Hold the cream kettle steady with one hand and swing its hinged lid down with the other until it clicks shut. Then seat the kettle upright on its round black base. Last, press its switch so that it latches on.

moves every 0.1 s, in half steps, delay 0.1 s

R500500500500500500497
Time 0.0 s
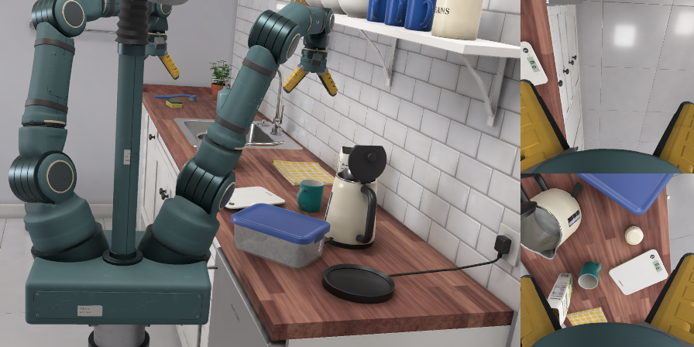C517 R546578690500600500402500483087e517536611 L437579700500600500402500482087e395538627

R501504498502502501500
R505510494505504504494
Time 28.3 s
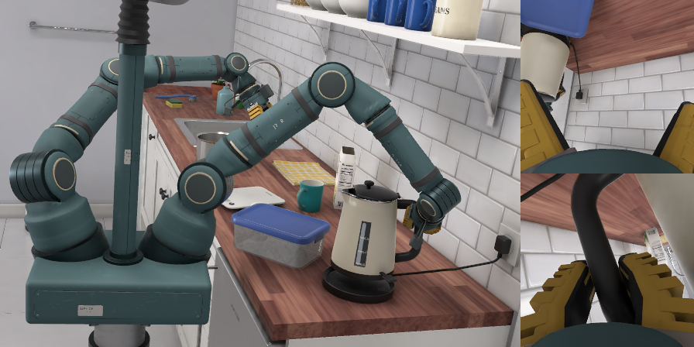C517 R618640624506561579403486518023e551557604 L523605701562576479535497593087e421578668

hold
hold
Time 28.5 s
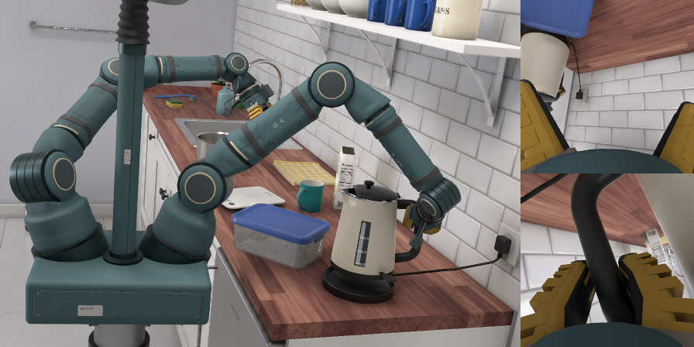C517 R618640624505562578403485518023e551557604 L523605701562576479535497593087e421578668

hold
hold
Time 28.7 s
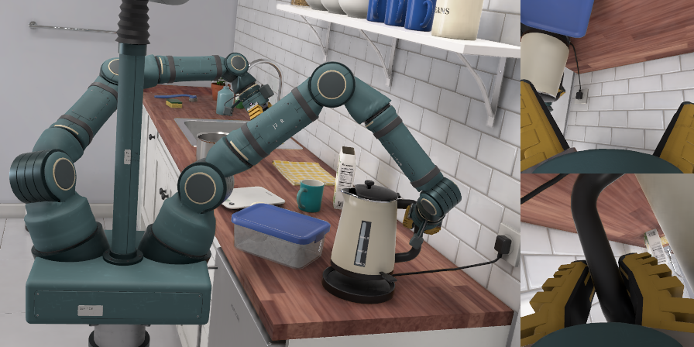C517 R618640624505562578403485518023e551557604 L523605701562576479535497593087e421578668

hold
R494492498499500510500
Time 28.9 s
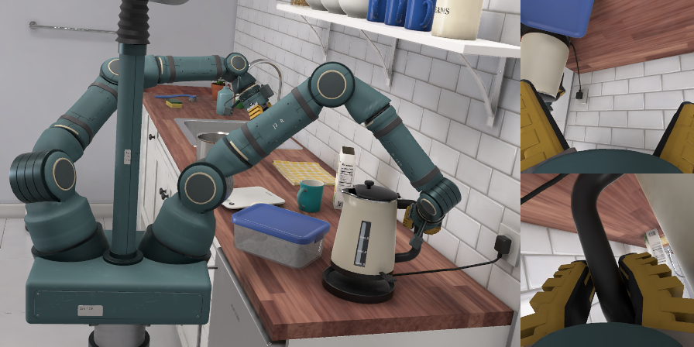C517 R618640624505562578403485518023e551557604 L523605701562576479535497593087e421578668

hold
hold
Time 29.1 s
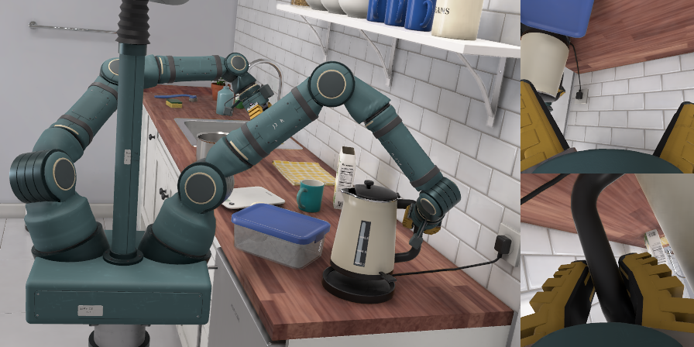C517 R617640624505563578403485518023e551557604 L523605701562576479535497593087e421578668

hold
hold
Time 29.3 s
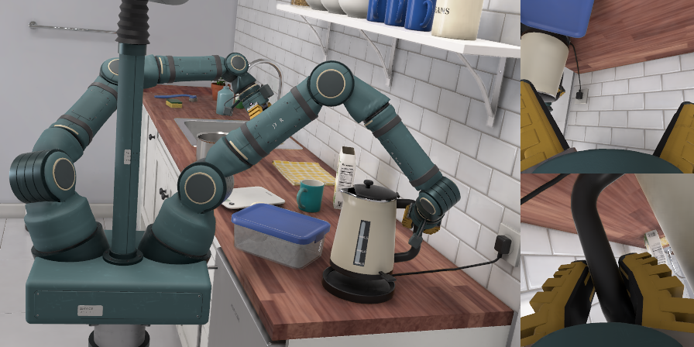C517 R617640624505563578403485518023e551557604 L523605701562576479535497593087e421578668

R497498492502500510500
R493504486503500508500
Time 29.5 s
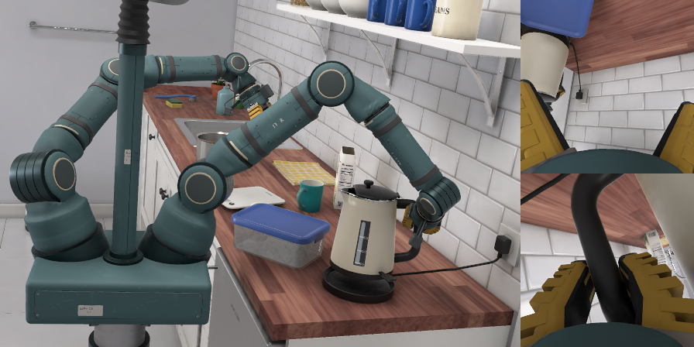C517 R617640624505562578403485518023e551557604 L523605701562576479535497593087e421578668

R491512479503502508500
R491518479505502510500
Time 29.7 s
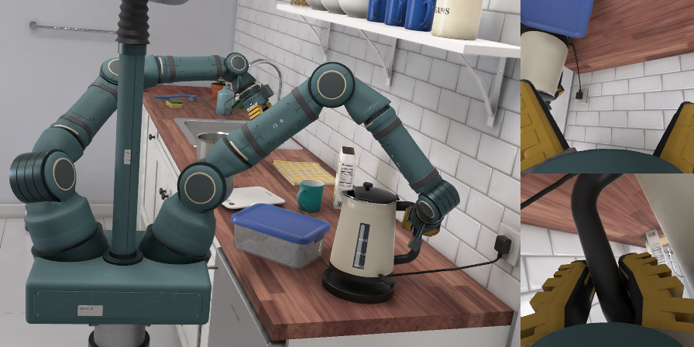C517 R617641623506561579403486518023e551557603 L523605701562576479535497593087e421578668

R493520486
R495518493502500510500
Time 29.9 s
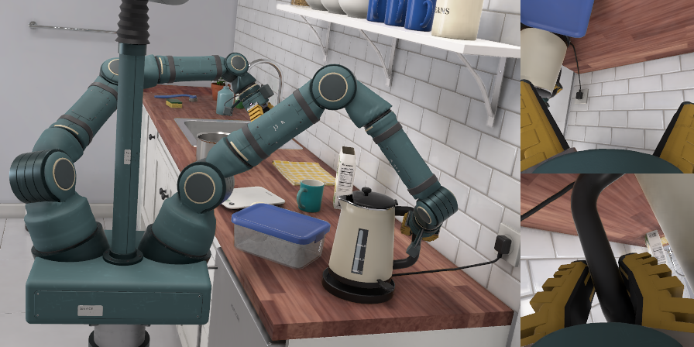C517 R616645621506560580403485519023e553559602 L523605701562576479535497593087e421578668

R497512497500498506500
R497508497499498502500
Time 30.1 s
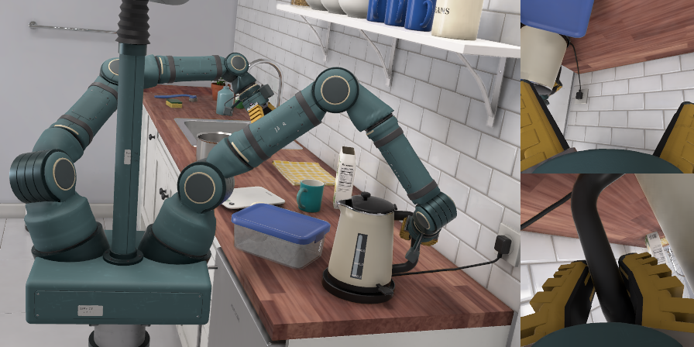C517 R616647620507560580403487518023e554560602 L523605701562576479535497593087e421578668

R497504497498496496500
R497502497499496489500
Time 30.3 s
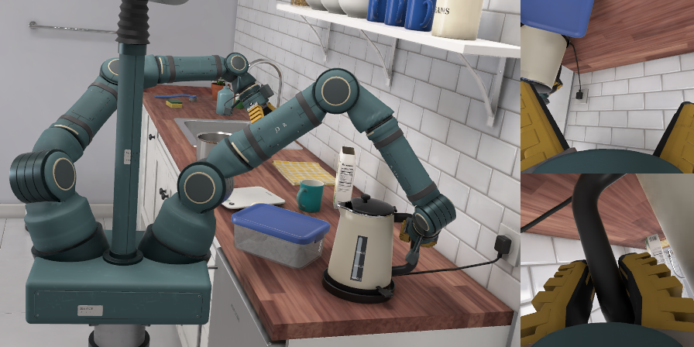C517 R616647620508561579402489518022e554560602 L523605701562576479535497593087e421578668

R498502499501496490500
R498504499500496494500
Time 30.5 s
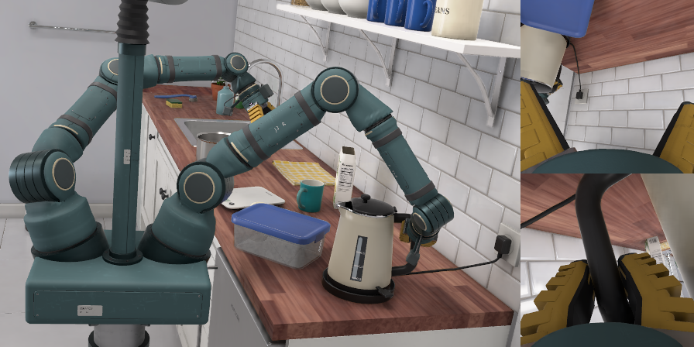C517 R616647620509560579402494516021e553560602 L523605701562576479535497593087e421578668

R498504499500498497500
hold
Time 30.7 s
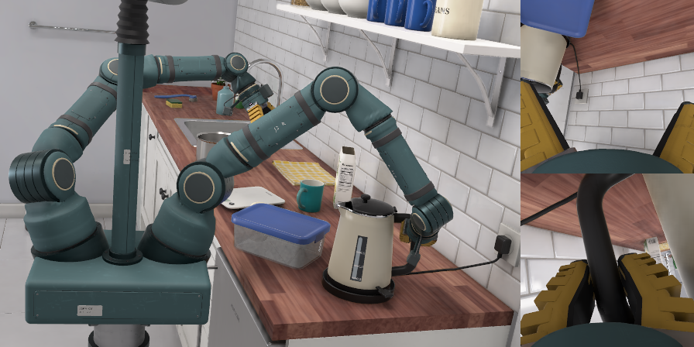C517 R616647620509560579401495515020e553560602 L523605701562576479535497593087e421578668

hold
R500494497501500511500
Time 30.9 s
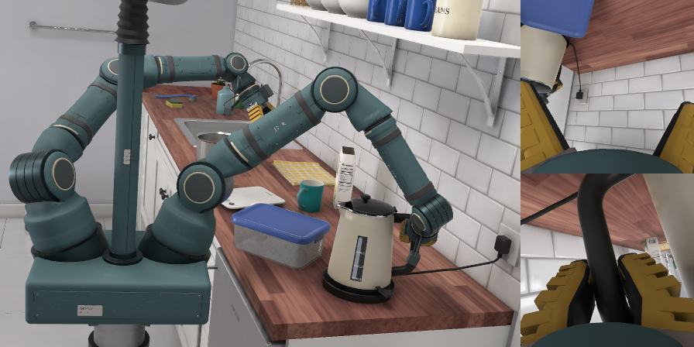C517 R616647620510560579401495515020e553560602 L523605701562576479535497593087e421578668

hold
hold
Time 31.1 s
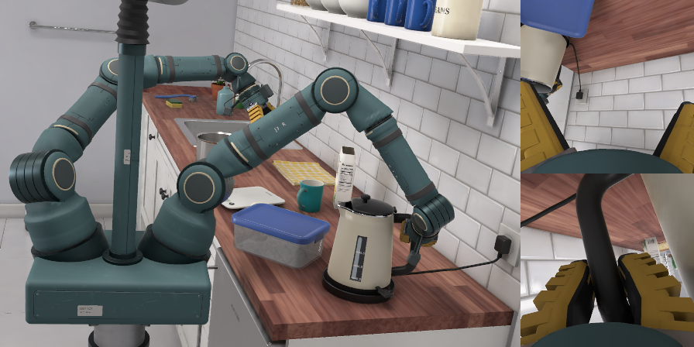C517 R616647620507561579402492515021e554560602 L523605701562576479535497593087e421578668

hold
hold
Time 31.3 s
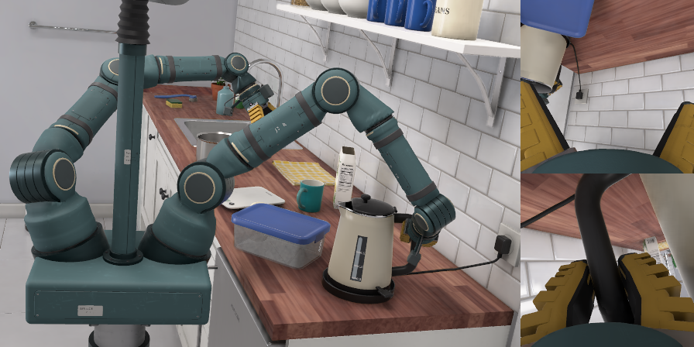C517 R616647620507560579402492515021e554560602 L523605701562576479535497593087e421578668

R500496500500500503500
R500494497501500511500
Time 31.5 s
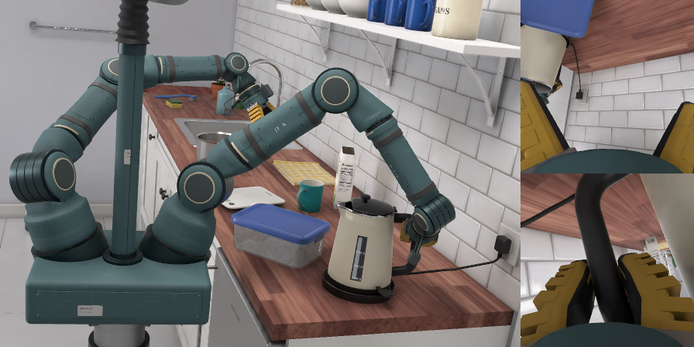C517 R616647620507561579402492515021e554560602 L523605701562576479535497593087e421578668

hold
hold
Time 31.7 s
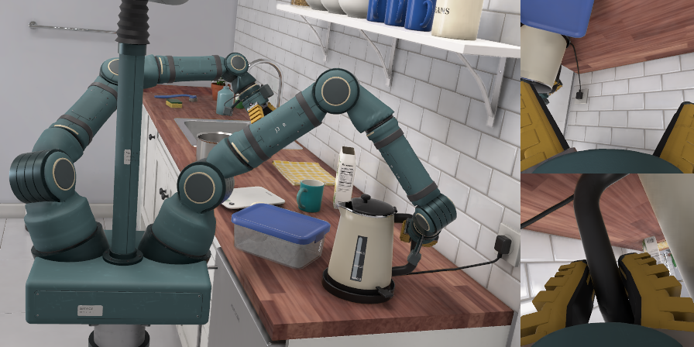C517 R616647620506561579402489515022e554561602 L523605701562576479535497593087e421578668

hold
R498494499501500511500
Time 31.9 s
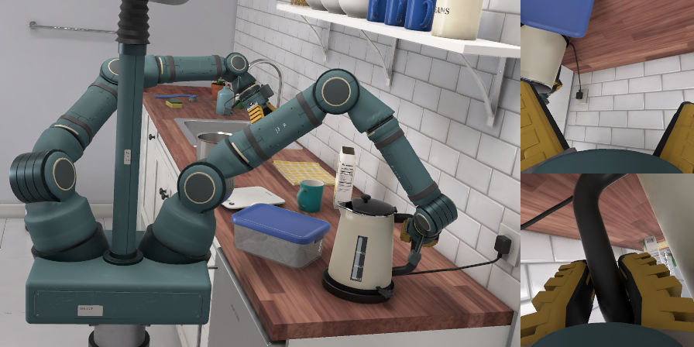C517 R616647620506561579402489515022e554560602 L523605701562576479535497593087e421578668

hold
R498494499501500508500
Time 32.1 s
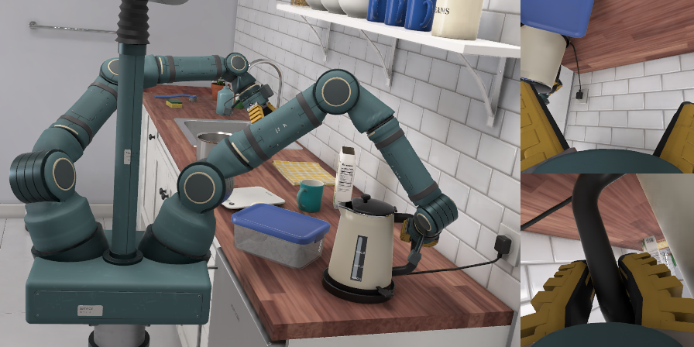C517 R616647620505561579402487515022e554561602 L523605701562576479535497593087e421578668

R497492497
R497492497499500507515
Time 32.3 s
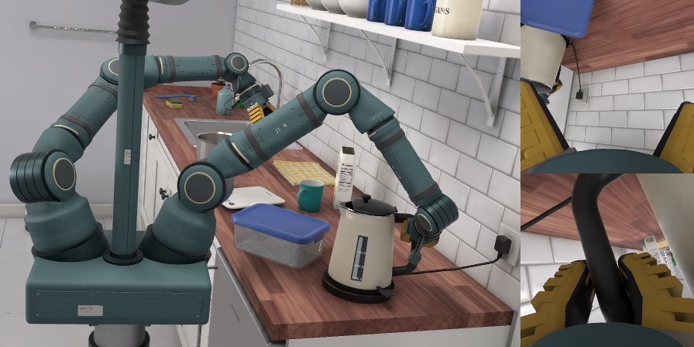C517 R616647620505561579402488515022e554561602 L523605701562576479535497593087e421578668

R499504502501500490500
R497510503500500479526
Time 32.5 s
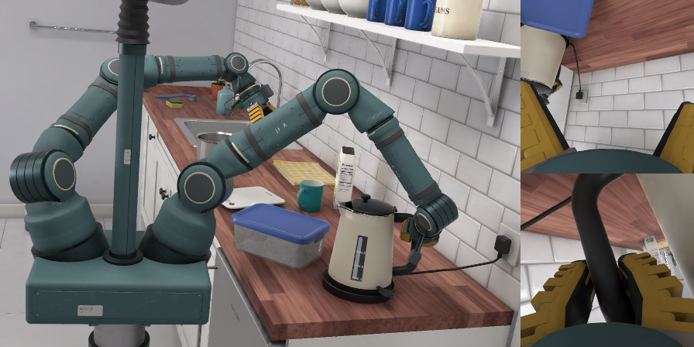C517 R616647620508560580402492515021e554560602 L523605701562576479535497593087e421578668

R496512502499500483500
hold
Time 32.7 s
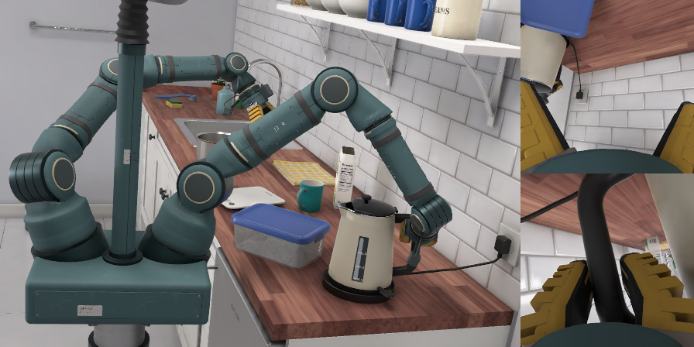C517 R616648621512559579401500516045e553560602 L522605701562575479535497593087e421578668

hold
R500504497
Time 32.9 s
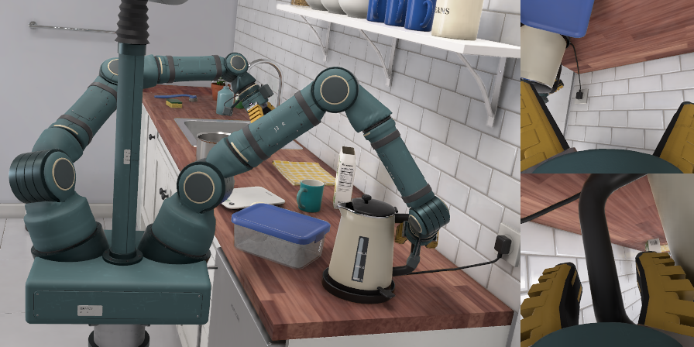C517 R616648621512560579401500515048e553560602 L523605701562576479535497593087e421578668

R497498492498500499500
R496492483498500499497
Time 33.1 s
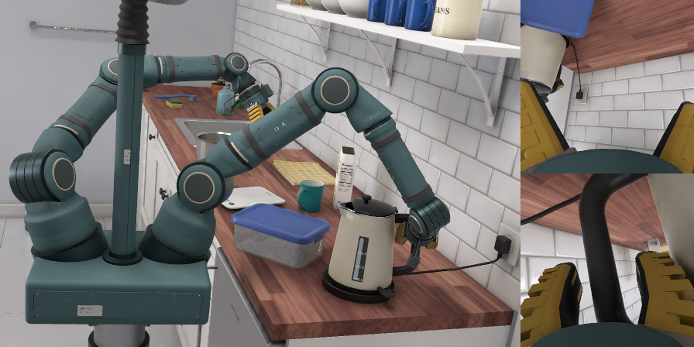C517 R616648620512560579401500515048e553560601 L523605701562576479535497593087e421578668

R495480469
R494466455500498500487e492492501
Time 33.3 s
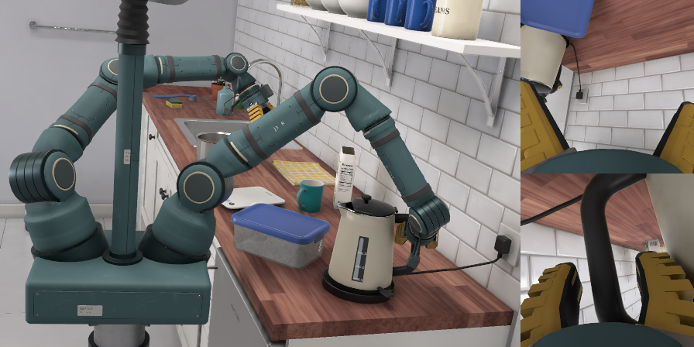C517 R615647617513560579401500515048e552559601 L523605701562576479535497593087e421578668

R489468448500494500500e494494500
R484484454497490500480
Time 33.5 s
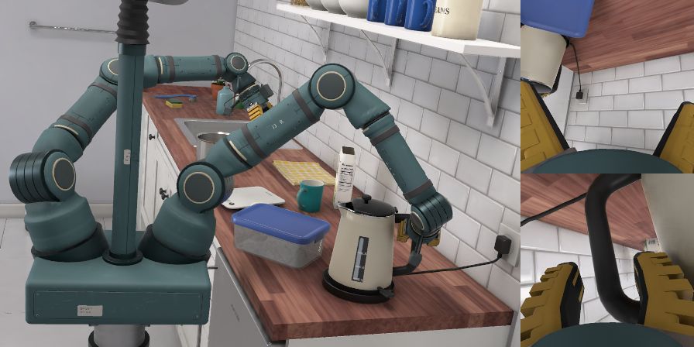C517 R614643612511560579401500514036e552558601 L523605701562576479535497593087e421578668

R478508461494482500500
R472530471493472499488
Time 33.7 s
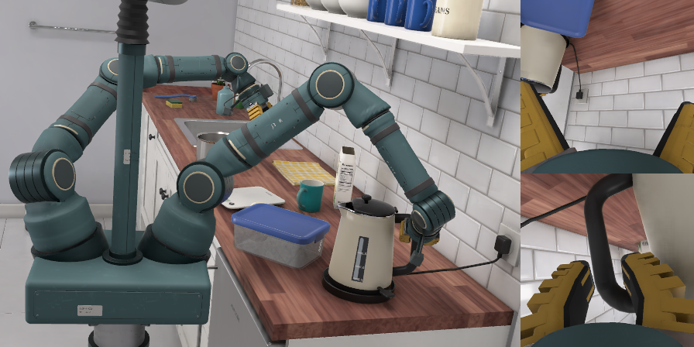C517 R612643607507562578400501508027e552559600 L523605701562576479535497593087e421578668

R467544474490466499500
R466548479488464498491
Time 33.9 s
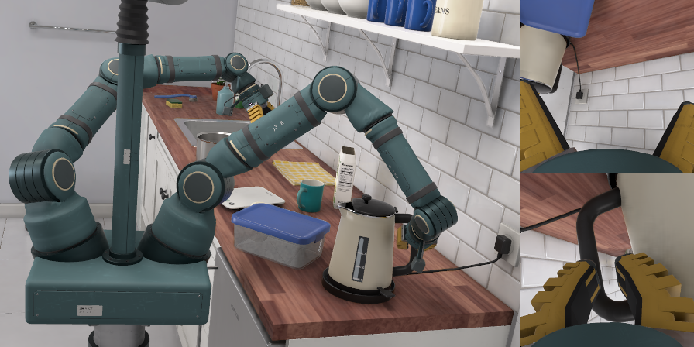C517 R608648605498564577400501496017e554561599 L523605701562576479535497593087e421578668

R466550479488464498500
R464550480490464499492
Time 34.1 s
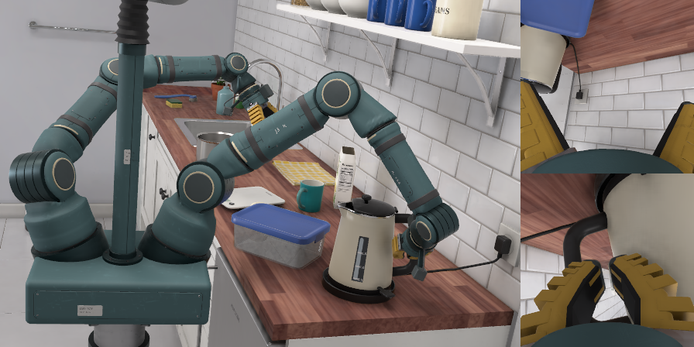C517 R605653602488568573402502483007e556564598 L523605701562576479535497593087e421578668

R466548479490464499500
R466546479490466499500
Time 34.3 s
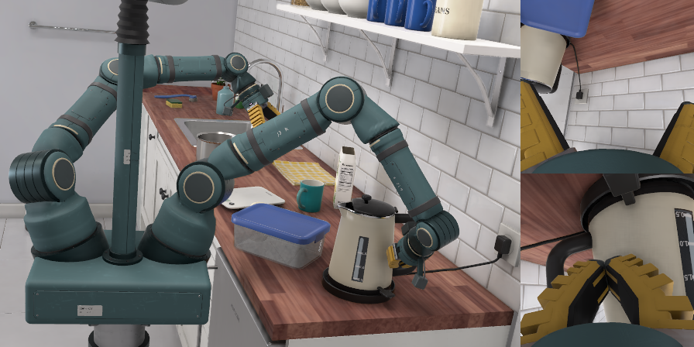C517 R601658600479570568405501470000e558566598 L523605701562576479535497593087e421578668

R473538482491472498500
R481526489494482498500
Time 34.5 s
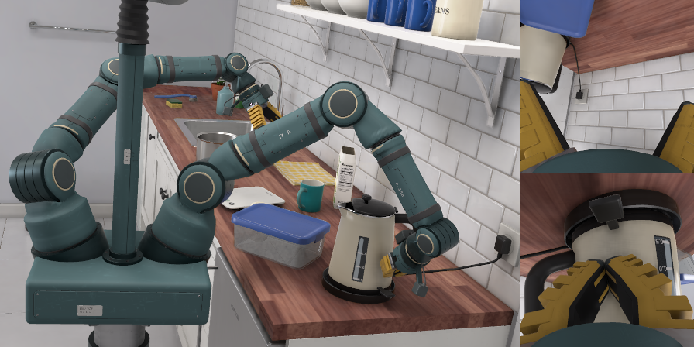C517 R598662598473572564408500460000e560568598 L523605701562576479535497593087e421578668

R490514494497490500500
hold
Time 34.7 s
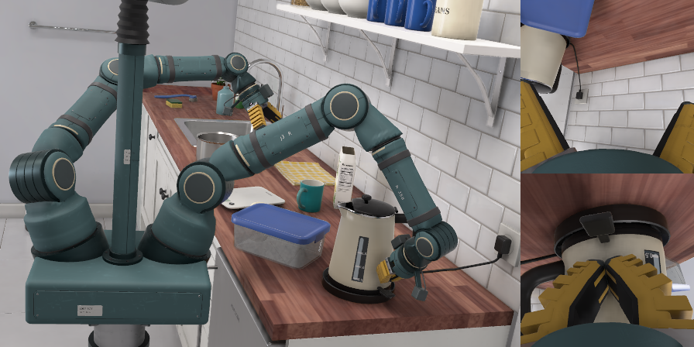C517 R597664597470573562410500456000e560569598 L523605701562576479535497593087e421578668

hold
hold
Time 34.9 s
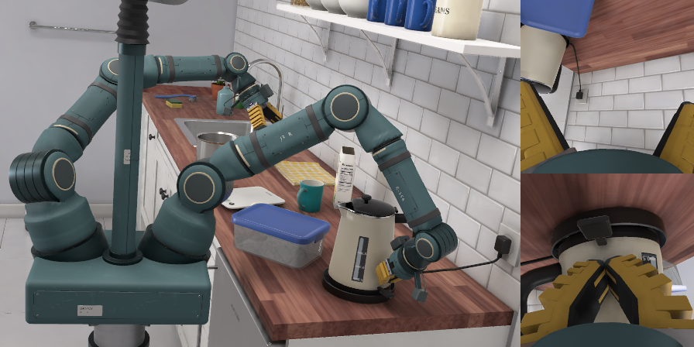C517 R597664597470573561410500456000e560569598 L523605701562576479535497593087e421578668

hold
hold
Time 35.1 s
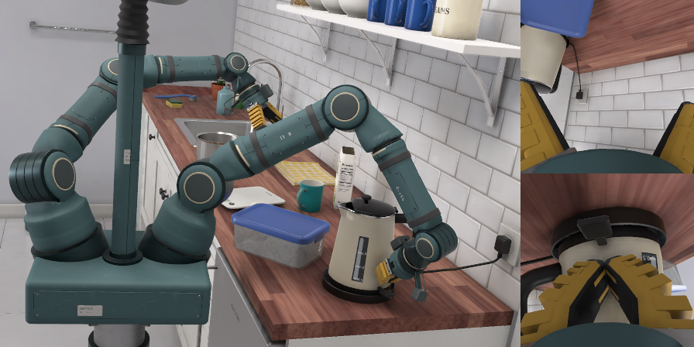C517 R597664597470573561410500456000e560569598 L523605701562576479535497593087e421578668

R503502500
hold
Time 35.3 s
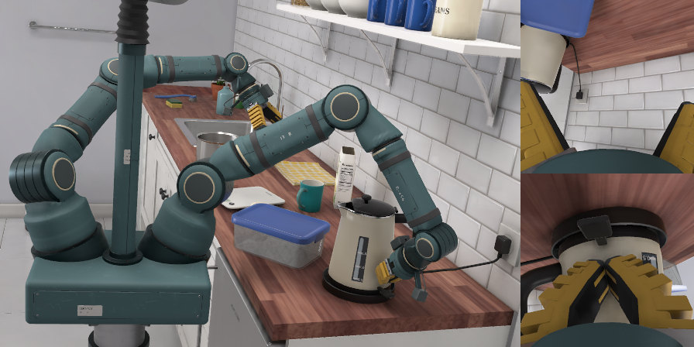C517 R597664597470573561410500456000e561569598 L523605701562576479535497593087e421578668

hold
hold
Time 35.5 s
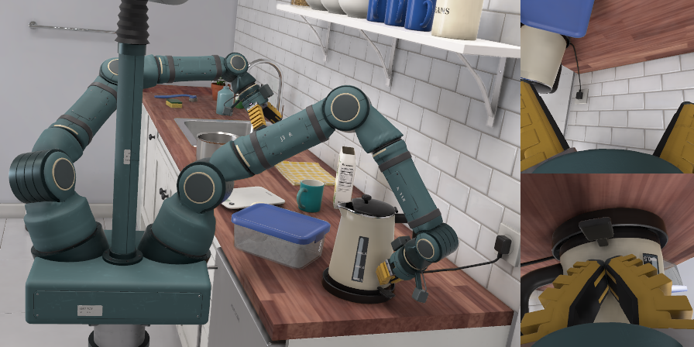C517 R597664597470573561410500456000e561569598 L523605701562576479535497593087e421578668

R502506501
R503514500
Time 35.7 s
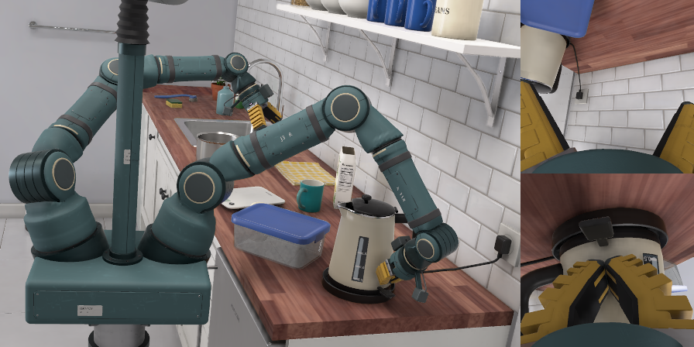C517 R597665597470573561410500456000e561569598 L523605701562576479535497593087e421578668

R504522498
R504526498
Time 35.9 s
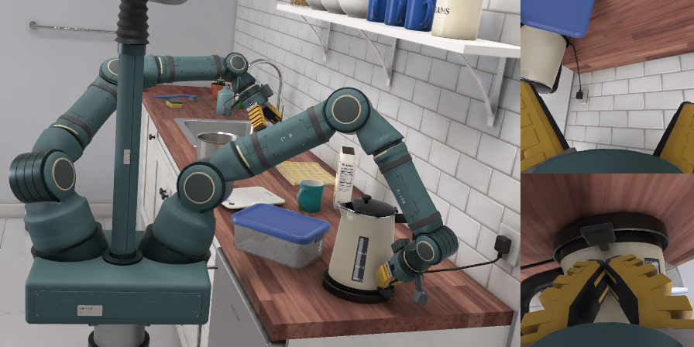C517 R597667597470573561410500456000e562571598 L523605701562576479535497593087e421578668

R503524500
R503518500
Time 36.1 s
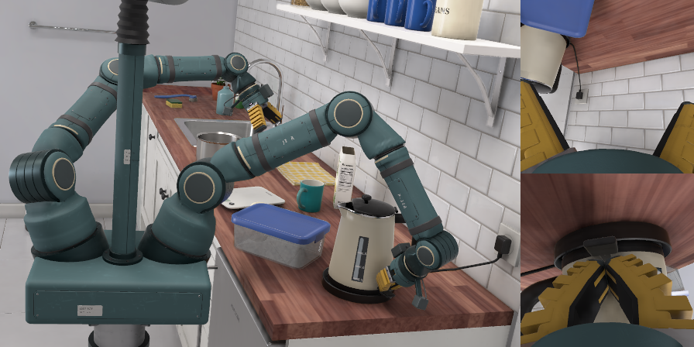C517 R598670597470573561410500456000e563573597 L523605701562576479535497593087e421578668

R500516500498500499500
R500514500
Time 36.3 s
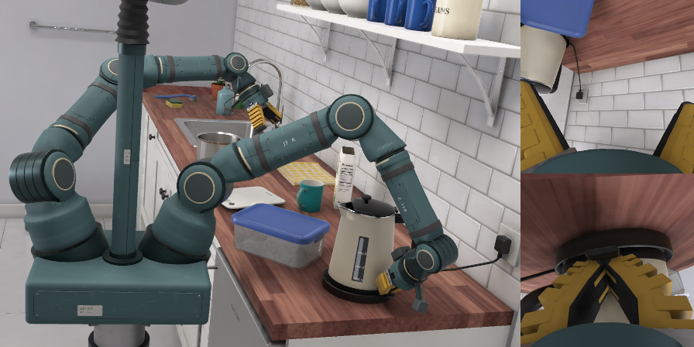C517 R598671597470573561410500456000e564574597 L523605701562576479535497593087e421578668

R500514500
R500510500
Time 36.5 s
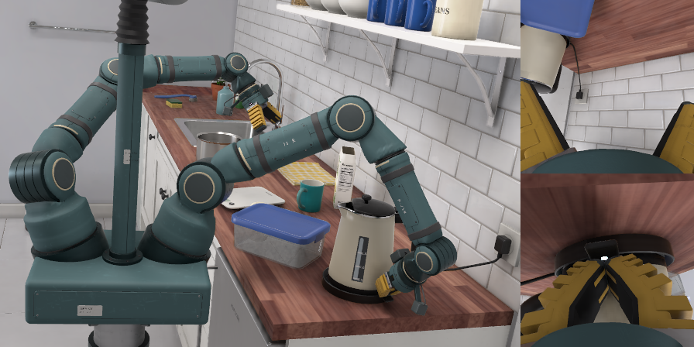C517 R598673597470573561410500456000e564575597 L523605701562576479535497593087e421578668

hold
hold
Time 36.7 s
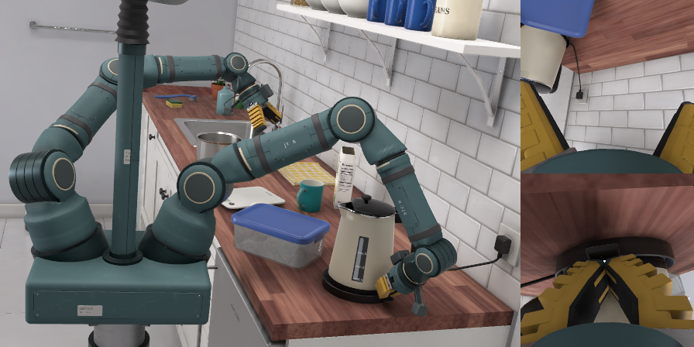C517 R598673597470573561410500456000e564575597 L523605701562576479535497593087e421578668

hold
R501496498
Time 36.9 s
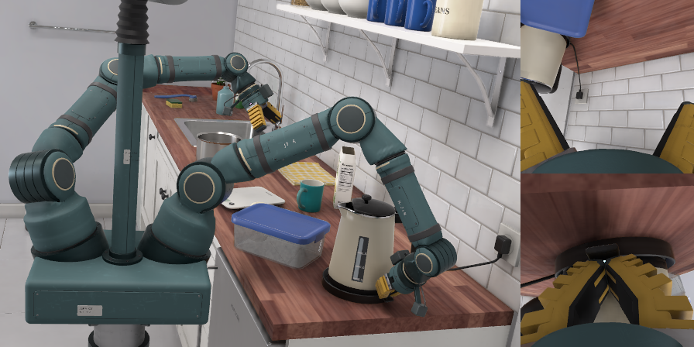C517 R598673597470573561410500456000e564575597 L523605701562576479535497593087e421578668

R502488494500500500538
R507472485497500497500
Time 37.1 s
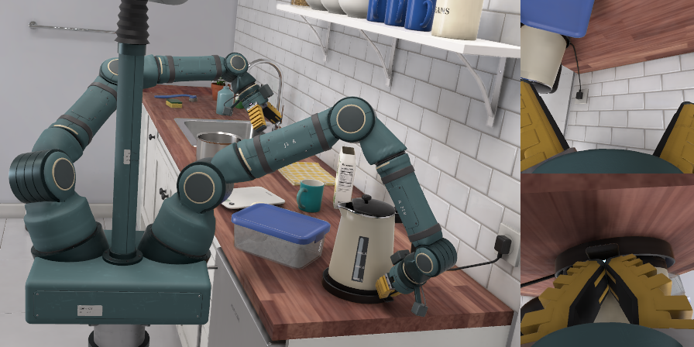C517 R598672596470573561410500456000e564574597 L523605701562576479535497593087e421578668

R512460474493500496540
R518450460487500494540
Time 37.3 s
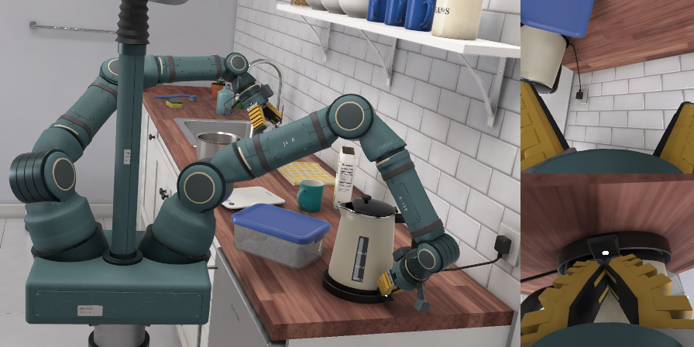C517 R599668594471575559410500456000e562572597 L523605701562576479535497593087e421578668

R524446450481500492540
R527450447479500490540
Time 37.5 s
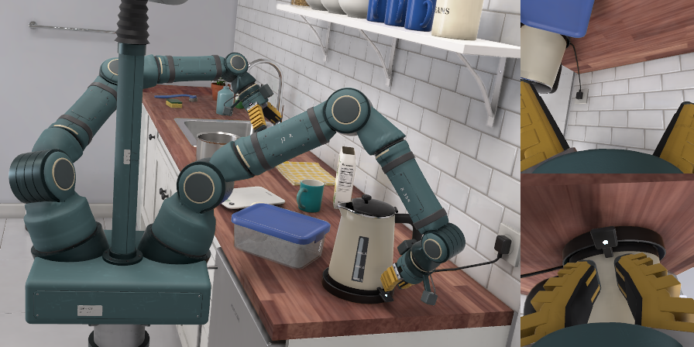C517 R602662589473580554410500456041e560569597 L523605701562576479535497593087e421578668

R526454448478500489540
R518468460484500491540
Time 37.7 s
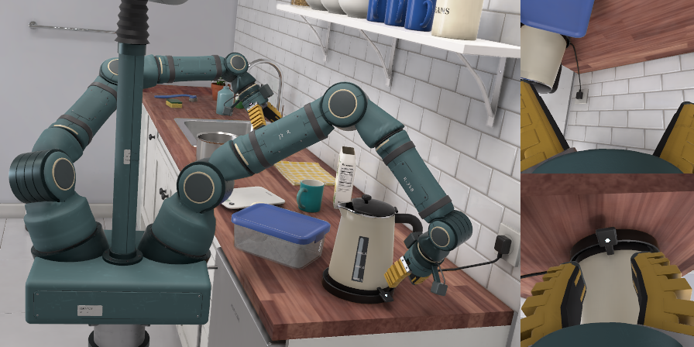C517 R605657583477585548410500456041e559566597 L523605701562576479535497593087e421578668

R512480476490500494540
R506492490496500499540
